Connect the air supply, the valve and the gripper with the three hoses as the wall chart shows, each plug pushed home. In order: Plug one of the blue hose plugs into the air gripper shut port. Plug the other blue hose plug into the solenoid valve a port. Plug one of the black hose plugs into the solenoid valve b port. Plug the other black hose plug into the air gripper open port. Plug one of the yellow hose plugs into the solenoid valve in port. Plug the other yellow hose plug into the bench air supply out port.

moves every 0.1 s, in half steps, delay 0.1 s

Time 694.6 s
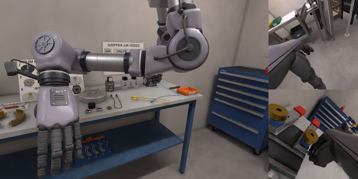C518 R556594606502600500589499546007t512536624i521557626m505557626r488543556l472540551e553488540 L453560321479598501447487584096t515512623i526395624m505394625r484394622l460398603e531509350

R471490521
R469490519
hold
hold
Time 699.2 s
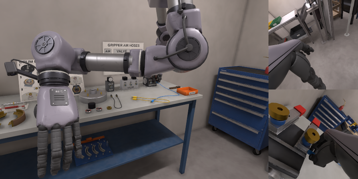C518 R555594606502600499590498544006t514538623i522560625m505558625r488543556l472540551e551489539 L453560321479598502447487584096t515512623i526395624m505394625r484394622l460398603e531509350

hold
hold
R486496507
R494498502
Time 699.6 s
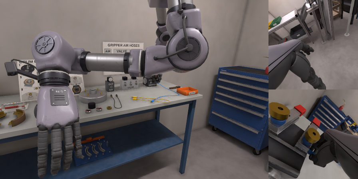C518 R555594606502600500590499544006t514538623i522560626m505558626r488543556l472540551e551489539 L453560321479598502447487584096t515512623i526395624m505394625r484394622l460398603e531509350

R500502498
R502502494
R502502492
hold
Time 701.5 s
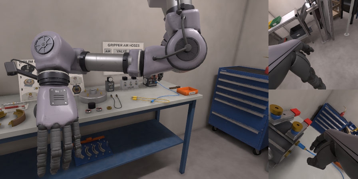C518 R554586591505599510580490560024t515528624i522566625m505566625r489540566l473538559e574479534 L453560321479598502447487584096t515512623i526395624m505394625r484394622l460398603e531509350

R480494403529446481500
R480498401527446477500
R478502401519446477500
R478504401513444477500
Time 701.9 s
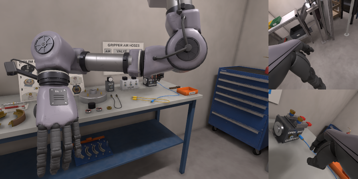C518 R551584574512595529553469579023t515528624i522566625m505566625r489540566l473538559e580485517 L453560321479598502447487584096t515512623i526395624m505394625r484394622l460398603e531509350

R480506399505442476500
R480508399499440474500
R480510403493440476500
R480512407489442478500
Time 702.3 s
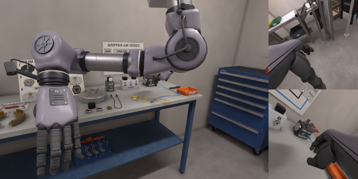C518 R546585551515591540504460591023t515528624i522566625m505566625r489540566l473538559e586487495 L453560321479598502447487584096t515512623i526395624m505394625r484394622l460398603e531509350

R482514407485442477500
R481516415481442481500
R483516423473442487500
R487516431466444491500
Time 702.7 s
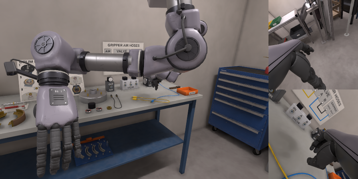C518 R542587534513592536465470589023t515528624i522566625m505566625r489540566l473538559e589484488 L452560321479598502447487584096t515512623i526395624m505394625r484394622l460398603e531509350

R486516439464446497500
R488518445462448500500
R490520456464452503500
R493520466468456505500
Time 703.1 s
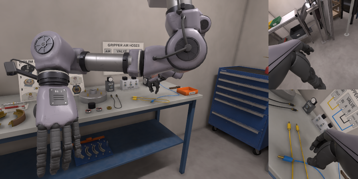C518 R538591520506598517431492572023t515528624i522566625m505566625r489540566l473538559e594477493 L453560321479598502447487584096t515512623i526395624m505394625r484394622l460398603e531509350

R497518476476464503500
R501514486484474501500
R500508494492486502500
hold
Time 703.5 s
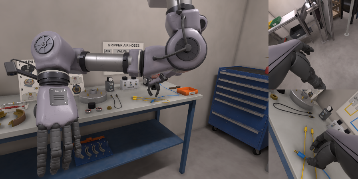C518 R537594514502600501415501553023t515528624i522566625m505566625r489540566l473538559e594475504 L453560321479598502447487584096t515512623i526395624m505394625r484394622l460398603e531509350

hold
hold
R492510488498500500500
R485520477
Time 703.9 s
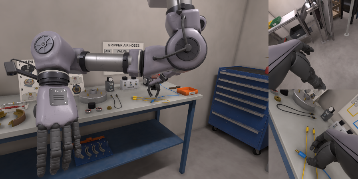C518 R537595514501600500414501551023t515528624i522566625m505566625r489540566l473538559e593475506 L452560321479598502447487584096t515512623i526395624m505394625r484394622l460398603e531509350

R481524471
R483526473
R491526484
R494524494
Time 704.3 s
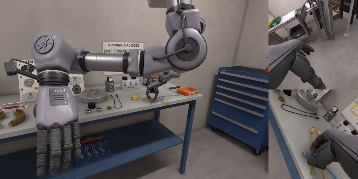C518 R534600508501600499414502551023t515528624i522566625m505566625r489540566l473538559e591480501 L453560321479598502447487584096t515512623i526395624m505394625r484394622l460398603e531509350

R502516502
R506508508
R508504512
R508502512
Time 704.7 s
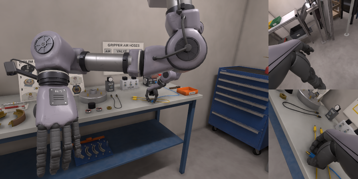C518 R534603508501600499414502551023t515528624i522566625m505566625r489540566l473538559e588483501 L453560321479598502447487584096t515512623i526395624m505394625r484394622l460398603e531509350

R506502508
hold
hold
Rt500501500i500499500m500498500
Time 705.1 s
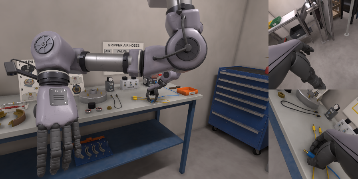C518 R535603510501600499414501551023t515528624i522565625m505566625r489540566l473538559e588483503 L452560321479598502447487584096t515512623i526395624m505394625r484394622l460398603e531509350

Rt500504500i500496500m500495500
hold
Rt500504500i500496500m500495500
Rt500504500i500496500m500495500
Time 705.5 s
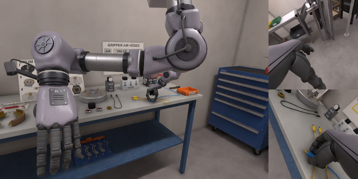C518 R535603510501600499414501551016t515531624i522562625m505561625r489540566l473538559e588483503 L452560321479598502447487584096t515512623i526395624m505394625r484394622l460398603e531509350

Rt500504500i500496500m500495500
Rt500504500i500495500m500497500
Rt500499500i500497500m500501500
Rt501510497i500495498m500494497r500500499l500500499
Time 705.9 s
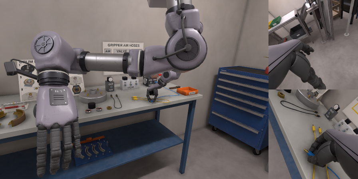C518 R534603510501600499414501551011t515533625i522560626m505558626r489540566l473538559e588483503 L452560321479598502447487584096t515512623i526395624m505394625r484394622l460398603e531509350

Rt502520493i499490496m500489495r500500497l500500497
R502498500t503527489i499487495m500486494
R500478504r500500497
R496454510500504500500r500500497l500500498
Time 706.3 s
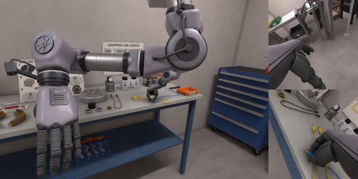C518 R535603510501600499414502551008t515534624i521558625m505557625r489540564l473538557e588482503 L452560321479598502447487584096t515512623i526395624m505394625r484394622l460398603e531509350

R485436521508516502500l500500498
R477430533516530503500r500500497l500500498
R472440539526542503500l500501498
R474458543536548503500r500501497l500501498
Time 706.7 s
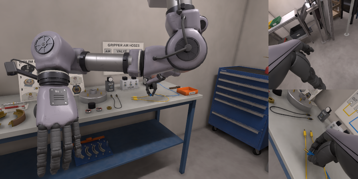C518 R532591515501600504420498560008t515535624i521558625m505557626r489540560l473538555e594476499 L453560321479598502447487584096t515512623i526395624m505394625r484394622l460398603e531509350

R472474543538552510500
R470482545537554516500r500501498l500501498
R470488549531554521500
R468492551523554525500r500501499
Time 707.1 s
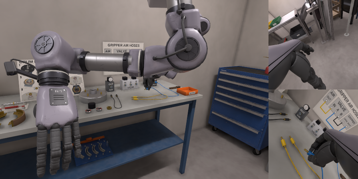C518 R527584525500596528448476582008t515535624i521558625m505557626r488541557l473539552e591482487 L453560321479598502447487584096t515512623i526395624m505394625r484394622l460398603e531509350

R466496555515556527500
R466500557509556528500
R464502559505558530500
R466506561499558530500
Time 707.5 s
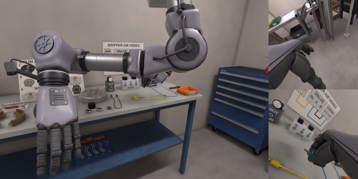C518 R520583537496592539491461592008t515535624i521558625m505557626r488542557l472539551e581492487 L453560321479598502447487584096t515512623i526395624m505394625r484394622l460398603e531509350

R464510561493558528500
R463510563489558524500
R464512561481556519500
R466514561473556515500
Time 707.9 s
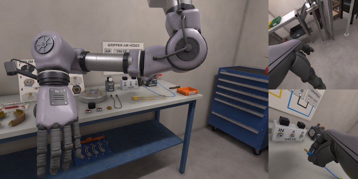C518 R512585551493593535542471586008t515535624i521558625m505557626r488542557l472539551e566502497 L452560321479598502447487584096t515512623i526395624m505394625r484394622l460398603e531509350

R468518559470556509500
R468520557466554505500
R468522555466550501500
R472520551470546497500
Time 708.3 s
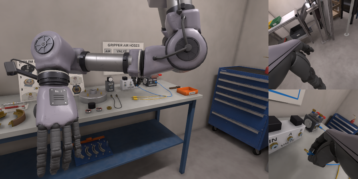C518 R506590561496598517571491570008t515535624i521558625m505557626r488542557l472539551e556504510 L452560321479598502447487584096t515512623i526395624m505394625r484394622l460398603e531509350

R476518539478538497500
R483514529486528497500
R493508516492514498500
hold
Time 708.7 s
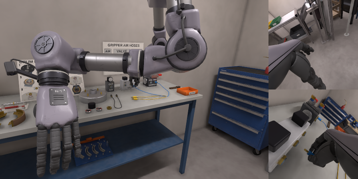C518 R502594569500600500587500549008t515535624i521558625m505557626r488542557l472539551e541504521 L452560321479598502447487584096t515512623i526395624m505394625r484394622l460398603e531509350

R500500500500502500500
hold
hold
R496498510500494500500
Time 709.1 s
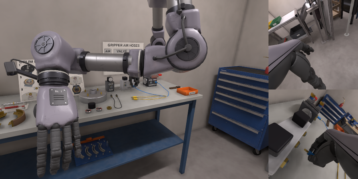C518 R501594570500600499589500546008t515535624i521558625m505557626r488542557l472539551e539504522 L453560321479598502447487584096t515512623i526395624m505394625r484394622l460398603e531509350

R491498518500488500500
R489498522
R491498518502496500500
R494498512
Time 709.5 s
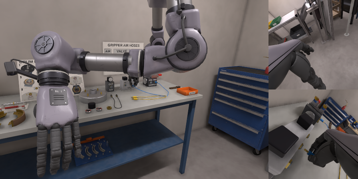C518 R500594573500600499586500551008t515535624i521558625m505557626r488542557l472539551e538504523 L453560321479598502447487584096t515512623i526395624m505394625r484394622l460398603e531509350

R494500508500498500500
R494500508
R496500508
R494498508
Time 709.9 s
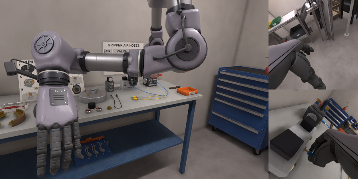C518 R499594575500600499585500552008t515535624i521559625m505557626r488542557l472539551e536504524 L453560321479598502447487584096t515512623i526395624m505394625r484394622l460398603e531509350

R492498508
R492498510
R490498512
R490496512
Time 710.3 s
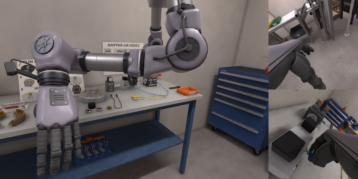C518 R498594575501600499586500552008t515535624i521559625m505557626r488542557l472539551e535504524 L453560321479598502447487584096t515512623i526395624m505394625r484394622l460398603e531509350

hold
hold
R494498506502502502500t504530487i499484493m500484491r500501500l500501500
Rt507543475i498476489m500477486
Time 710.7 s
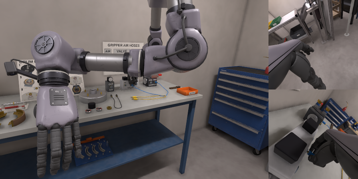C518 R498594576501600499586500552008t515535624i521559625m505557626r488542557l472539551e534504524 L453560321479598502447487584096t515512623i526395624m505394625r484394622l460398603e531509350

R490496510t508547470i498474487m500475484
R486496511500500500500t509547469i498473486m500474483
R483496513r500500499
R481494515
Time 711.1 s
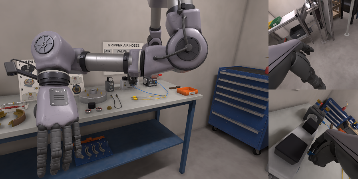C518 R498594577501600499586500550006t514536624i521558625m505557626r488543556l472540551e533504525 L453560321479598502447487584096t515512623i526395624m505394625r484394622l460398603e531509350

R479492517
R477492517
R477492519
R475492519
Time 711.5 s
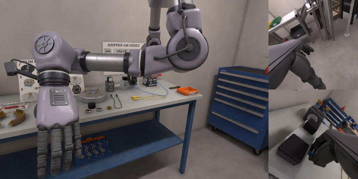C518 R497594577502600498587499550006t513537623i521558625m505557626r488543556l472540551e531504525 L453560321479598501447487584096t515512623i526395624m505394625r484394622l460398603e531509350

R475492519
hold
hold
hold
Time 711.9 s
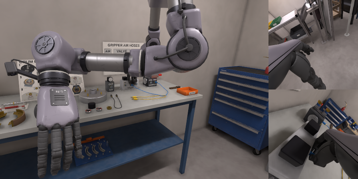C518 R497594578502600498587499550006t513537623i521559625m505558626r488543556l472540551e531504525 L453560321479598502447487584096t515512623i526395624m505394625r484394622l460398603e531509350

R486496507
R494498504
R498500498
R502502494
R502504494
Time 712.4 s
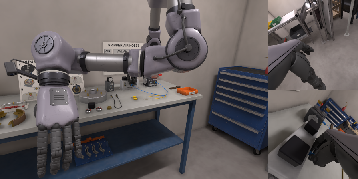C518 R497594578501600500586500551006t514537623i521558625m505557626r488543556l472540551e533504525 L453560321479598502447487584096t515512623i526395624m505394625r484394622l460398603e531509350

hold
hold
R500502498t505537480i498479491m500480489
R498500500t501514496i499493498m500493497
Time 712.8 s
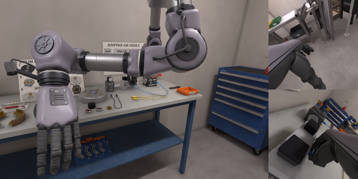C518 R497594578500600500586500551006t514537623i521558625m505557626r488543556l472540551e533504525 L453560322479598502447487584096t515512623i526395624m505394625r484394622l460398603e531509350

Rt500499500i500501500m500501500
hold
R500498500t500500499
R500494498t500500499i500500499m500500499
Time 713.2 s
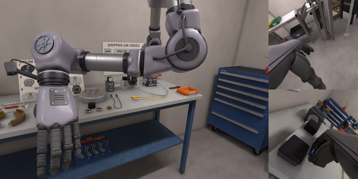C518 R497594578500600499586500551011t514534624i522561626m505560626r488543556l472540551e533504525 L453560321479598502447487584096t515512623i526395624m505394625r484394622l460398603e531509350

R499478486t500498499i500502499m500502499
R495462470506502502500t500494500i501506499m500506499r500499503l500499502
R484458445520506509500t500493501i501507500m500507500r500499505l500499504
R475464423533508517500t501495501i500504500m500504500r500499505l500499504
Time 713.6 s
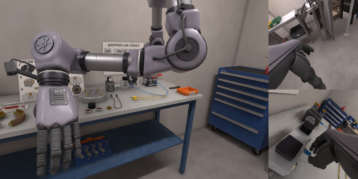C518 R496588574499600503587499550018t514531623i522564625m505563625r488542557l472540552e537503525 L453560322479598502447487584096t515512623i526395624m505394625r484394622l460398603e531509350

R464480404543512526500i500500501r500499506l500499504
R456492398543514532500r500499505l500499504
R446506396525514531500r500499504l500499503
R440514396505514524500l500499502
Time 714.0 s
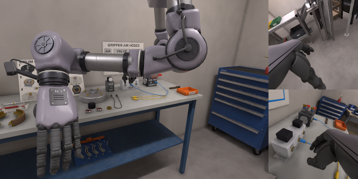C518 R487584555482593531591503542024t515527624i522566626m505566625r489541564l473538558e544508507 L453560321479598502447487584096t515512623i526395624m505394625r484394622l460398603e531509350

R438522403484514509500r500499501
R439530413468514497500
R449530436461512482500
R462530454459510472500
